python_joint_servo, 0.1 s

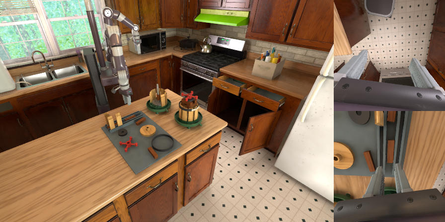R joints 94 14 32 114 2 21 -125, 39 -488 1093, 1 1 -100, -49 87 0, 26. L joints 0 2 -8 134 1 51 -1, 319 187 1272, 0 -1 -100, 1 100 -1, 94. Torso joints 895. Base. Camera -99 -1649 1777, 30 77 -57, 92 -38 -3
right.servo_j([1.649, 0.238, 0.555, 1.998, 0.031, 0.360, -2.189])
right.gripper.move(0.026)
left.servo_j([0.002, 0.038, -0.133, 2.343, 0.011, 0.891, -0.021])
left.gripper.move(0.094)
torso.move(0.895)
base.move(0.000, 0.000, 0.000)

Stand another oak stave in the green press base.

right.servo_j([1.802, 0.348, 0.512, 1.857, 0.004, 0.425, -2.203])
left.servo_j([0.001, 0.037, -0.133, 2.343, 0.009, 0.890, -0.018])
